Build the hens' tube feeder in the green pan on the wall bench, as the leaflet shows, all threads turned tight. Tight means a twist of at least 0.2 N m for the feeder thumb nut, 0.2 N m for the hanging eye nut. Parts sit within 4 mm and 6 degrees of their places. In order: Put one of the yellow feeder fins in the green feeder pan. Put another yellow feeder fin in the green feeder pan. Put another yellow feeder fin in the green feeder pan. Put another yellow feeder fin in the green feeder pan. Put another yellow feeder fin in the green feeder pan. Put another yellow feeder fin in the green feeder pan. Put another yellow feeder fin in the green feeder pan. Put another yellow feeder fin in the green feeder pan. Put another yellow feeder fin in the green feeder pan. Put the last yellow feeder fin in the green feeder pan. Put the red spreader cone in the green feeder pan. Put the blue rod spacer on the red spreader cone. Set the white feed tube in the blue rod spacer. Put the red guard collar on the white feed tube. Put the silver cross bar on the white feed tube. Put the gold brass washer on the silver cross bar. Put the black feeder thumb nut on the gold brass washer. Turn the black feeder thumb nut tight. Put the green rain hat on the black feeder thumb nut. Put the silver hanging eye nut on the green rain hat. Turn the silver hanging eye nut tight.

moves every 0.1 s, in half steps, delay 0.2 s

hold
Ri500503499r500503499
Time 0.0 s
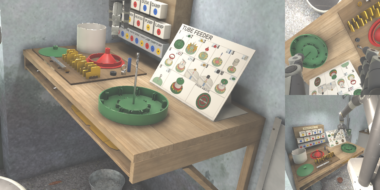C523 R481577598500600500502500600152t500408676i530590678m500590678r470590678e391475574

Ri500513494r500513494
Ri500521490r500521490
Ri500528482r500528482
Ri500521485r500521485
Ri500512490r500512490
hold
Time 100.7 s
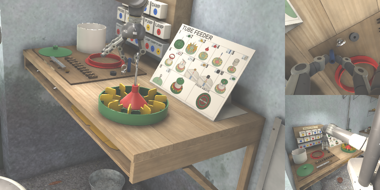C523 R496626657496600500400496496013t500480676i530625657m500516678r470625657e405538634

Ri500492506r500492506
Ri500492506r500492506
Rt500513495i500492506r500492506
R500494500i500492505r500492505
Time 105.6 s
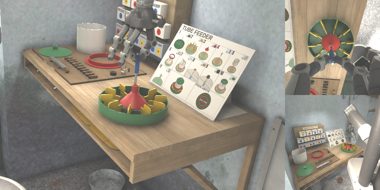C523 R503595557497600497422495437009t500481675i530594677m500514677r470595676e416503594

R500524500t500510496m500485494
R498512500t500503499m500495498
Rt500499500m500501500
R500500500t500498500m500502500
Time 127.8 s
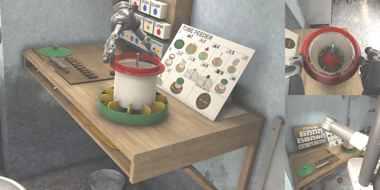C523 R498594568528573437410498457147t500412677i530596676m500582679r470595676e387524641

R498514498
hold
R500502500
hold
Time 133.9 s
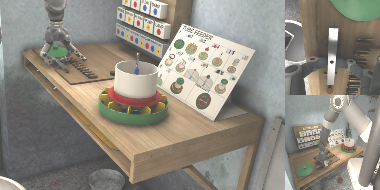C523 R411640660504600503583495555017t500477658i530623659m500518661r470622660e368488624

Rt500505496i500497503m500489493r500497502
R500492500t500508496i500493506m500486493r500493505
R500478500i500492506r500492506
R503456494t500509496i500492506r500495504
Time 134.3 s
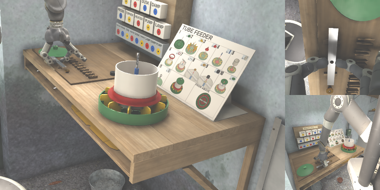C523 R411640660504600503583495555014t500478657i530619662m500516659r470618663e368487623

R512432486500498500500i500493505m500487494r500498501
R531420466500492500500t500510496i500493505
R554422441500488500500i500494504r500499500
R570434424500484500500m500487493r500496503e516466438
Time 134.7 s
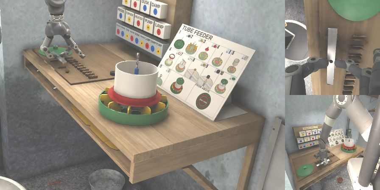C523 R413628658505600503583494556013t500479658i530611668m500515659r470609670e365480614

R578448417500480502500t500509495i500499500r500493504e523478445
R580456417498480502500i500499500m500486493e528484450
R582456415498480500500i500498501r500499500
R580454415498478500500i500495503r500498501
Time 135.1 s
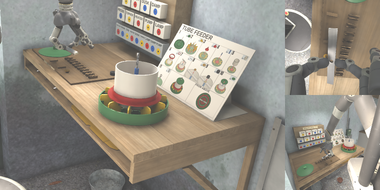C523 R429615641504600504574494567013t500479658i530606671m500515660r470604673e370473600

R580452415498476500500i500494503r500497501
R580450417500474500500
R577446419500472500500
R577446419498472500500i500497501r500496502
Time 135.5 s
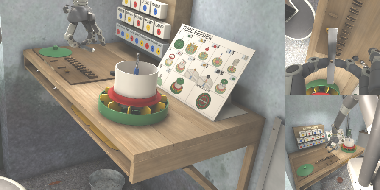C523 R447604622503600504561495579013t500479658i530601674m500515660r470600674e376471590

R577446419498474500500
R578450417500474500500i500496501r500496502
R578456413500476500500
R578462411498478498500e541516484
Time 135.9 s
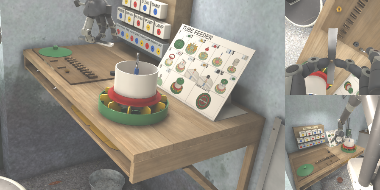C523 R465592604502600505543495590013t500479658i530597675m500515660r470596676e382472582

R581468409498478498500e549522485
R581478409500482500500
R580490403500484500500
R577498405500486500500
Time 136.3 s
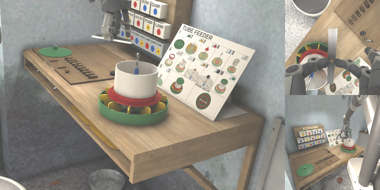C523 R482584584501600505526495596013t500479658i530595676m500515660r470595676e393476578

R572500412500490498500
R558504428498492498500
R540506450498494498500
R522504475
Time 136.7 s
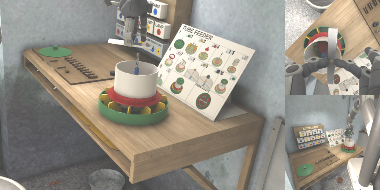C523 R499583563500600506517494598013t500479658i530595676m500515660r470595676e407485571

R507500493
R500498500
hold
hold
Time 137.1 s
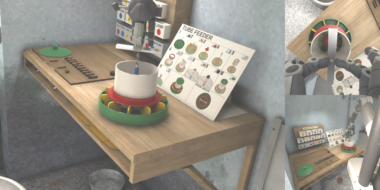C523 R503584558501600505515495599013t500479658i530595676m500515660r470595676e409487569

hold
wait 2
R500500502
hold
hold
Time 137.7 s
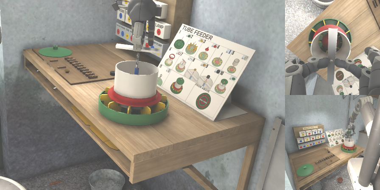C523 R503584558501600505515495599013t500479658i530595676m500515660r470595676e409487569

hold
R500502500501500504500
R500506500501500506500
R502512498
R500514500
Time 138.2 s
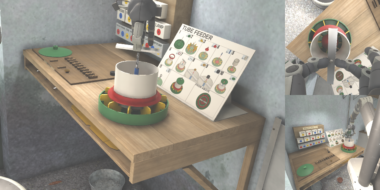C523 R503585559499600506515495599013t500479658i530595676m500515660r470595676e410488569

R498514500
R500512500
R500512500
hold
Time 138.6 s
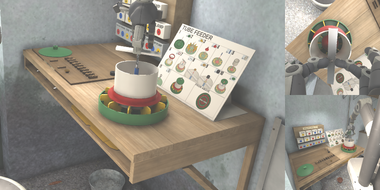C523 R503587558499600505515495599013t500480658i530595676m500516660r470595676e411489569

hold
R500500500
R500490500
R500482500
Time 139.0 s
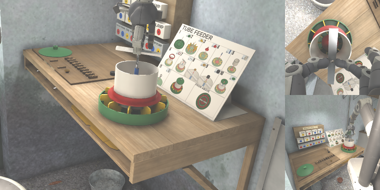C523 R503587558499600505515495599013t500480657i530595676m500516660r470595676e411489569

R498478500
R498486500
hold
hold
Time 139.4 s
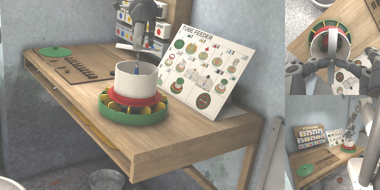C523 R503584558498600506515495599013t500480658i530595676m500516660r470595676e410488569

hold
R500506500499500496500
R500512498499500494500
R500514500
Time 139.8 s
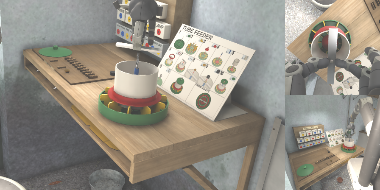C523 R503584558500600505515495599013t500480658i530595676m500516660r470595676e410488569

R500514500
R500514500
R500512500
Re503504509
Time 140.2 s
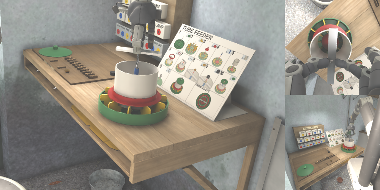C523 R503587558501600505515495599013t500480658i530595676m500515660r470595676e410488569

R500504500
hold
hold
R500490500
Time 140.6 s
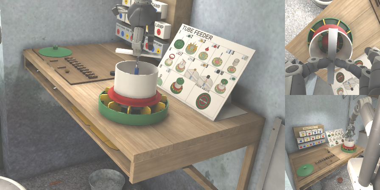C523 R503588558501600505515495599013t500479658i530595676m500515660r470595676e410488570

R500480500
R500476500
R500478500
R500486500
hold
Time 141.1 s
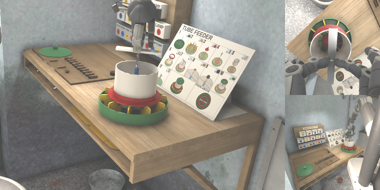C523 R503585558501600505515495599012t500479658i530595676m500515660r470595676e409487570

hold
hold
R500500500490500502500
R500498500481500505500
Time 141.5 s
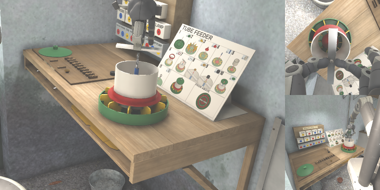C523 R503584558501600505515495599012t500479658i530595676m500515660r470595676e409487570

R499498504477500505500
R499500504479500505500
R500500500487500504500
R500500500
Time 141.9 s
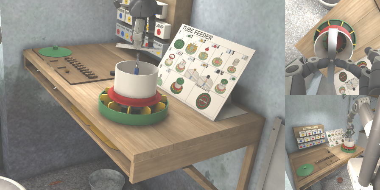C523 R503583558498599490515510598012t500479658i530595676m500515660r470595676e410489576

hold
hold
R500506500
R500514500
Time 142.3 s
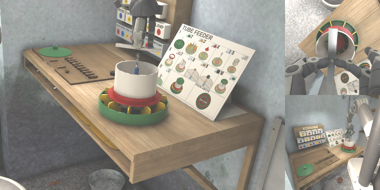C523 R503583558497599488515512598012t500479658i530595676m500515660r470595676e410490577

R500516500
R500514500
R500514500
R500514500
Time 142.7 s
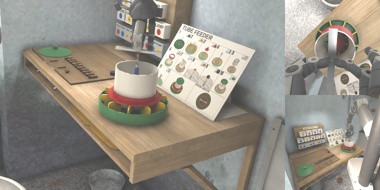C523 R503586558497599488515512598012t500479658i530595676m500515660r470595676e411490577

hold
hold
hold
hold
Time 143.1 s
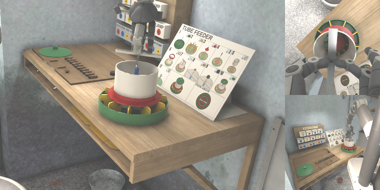C523 R503588558497599488515512598012t500479658i530595676m500515660r470595676e411491577

R500516500
R500534500
R500544500
R500544498
R498536498
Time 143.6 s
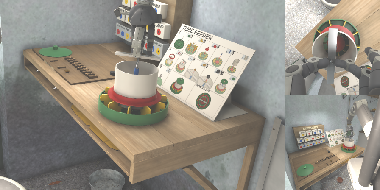C523 R503593558497599488515512598012t500479658i530595676m500515660r470595676e413493577

R498524500t500506497m500489494
R500512500t500502499m500496498
R500504500t500499500m500501500
Rt500498500m500503500
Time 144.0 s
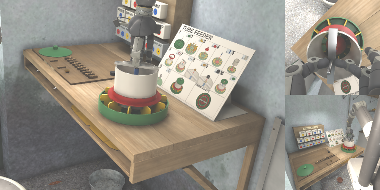C523 R503601558497599488515512598012t500479658i530595676m500515660r470595676e415494577

Rt500496500m500504500
Rt500495500m500505500
Rt500495500i500514493m500508500r500514492
Ri500520489m500506500r500520488
